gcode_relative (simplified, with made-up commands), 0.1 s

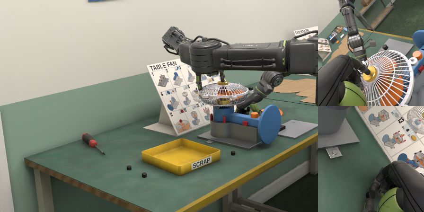R 536 -189 -4, 0 0 -100, 86 50 0, 4, tips 17 31 106, 18 58 108, 6 43 74, -10 41 66, -22 39 59. L 530 49 215, -6 -18 -98, 37 91 -19, 55, tips 15 1 124, 15 -94 125, 6 -44 74, -10 -41 66, -21 -39 59. Base. Camera -454 1348 557, 67 -70 -25, -73 -68 -5

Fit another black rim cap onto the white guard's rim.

T1 G91 G1 X-0.2 Y-0.1 Z4.9 A0.0 B0.0 C0.0 S1.9
T1 M100 (thumb) 0.4 2.5 -1.7
T1 M100 (index) 0.8 -2.1 -2.1
T1 M100 (ring) 0.0 0.0 -1.1
T2 G91 G1 X0.0 Y0.0 Z0.0 A0.0 B0.0 C0.0 S39.8
